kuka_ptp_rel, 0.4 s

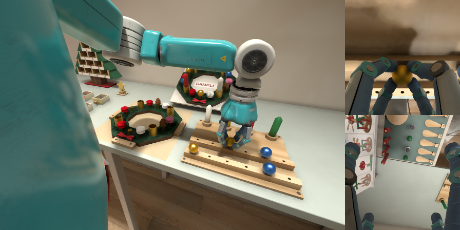R joints 101 56 -73 74 -74 104 133, 521 -255 407, 0 0 -100, 0 100 0, 126, tips 0 -73 123, 72 0 123, 0 72 123, -72 0 123. L joints 45 47 -55 101 -117 89 44, 432 247 46, 0 0 -100, 98 -18 -1, 22, tips 0 17 123, 18 0 124, 0 -18 124, -18 0 124. Torso joints 554. Base. Head 57 31. Camera 126 75 314, 47 72 -51, 83 -55 0

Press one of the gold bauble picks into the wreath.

R: PTP_REL {A1 0.07, A2 0.00, A3 0.02, A4 0.19, A5 0.04, A6 0.02, A7 0.21}
L: PTP_REL {A1 -0.39, A2 6.92, A3 3.65, A4 8.79, A5 4.70, A6 3.29, A7 1.86}
L: GRIP(5.0)
L: SET_thumb({thumb_x 0.0, thumb_y -6.5, thumb_z -3.7})
L: SET_index({index_x -10.1, index_y 0.0, index_z -5.4})
L: SET_middle({middle_x 0.0, middle_y 9.8, middle_z -5.8})
L: SET_ring({ring_x 10.0, ring_y 0.0, ring_z -5.6})
